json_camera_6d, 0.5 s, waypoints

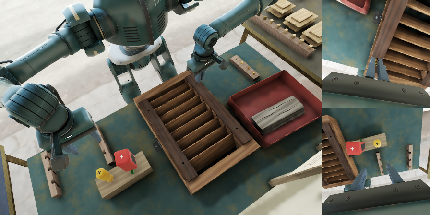R -202 97 500, 8 48 87, -85 48 -19, 56. L 159 -123 774, 8 49 87, -80 55 -23, 8. Base. Camera 743, -8 -49 -87
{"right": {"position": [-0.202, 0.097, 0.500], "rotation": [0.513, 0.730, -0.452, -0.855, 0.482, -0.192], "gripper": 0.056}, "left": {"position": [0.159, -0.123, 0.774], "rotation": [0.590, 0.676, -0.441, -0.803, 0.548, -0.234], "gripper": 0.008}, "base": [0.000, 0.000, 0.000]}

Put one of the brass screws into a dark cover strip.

{"right": {"position": [-0.202, 0.097, 0.500], "rotation": [0.513, 0.730, -0.452, -0.855, 0.482, -0.192], "gripper": 0.056}, "left": {"position": [0.155, -0.114, 0.787], "rotation": [0.590, 0.677, -0.440, -0.803, 0.548, -0.235], "gripper": 0.000}, "base": [0.000, 0.000, 0.000]}
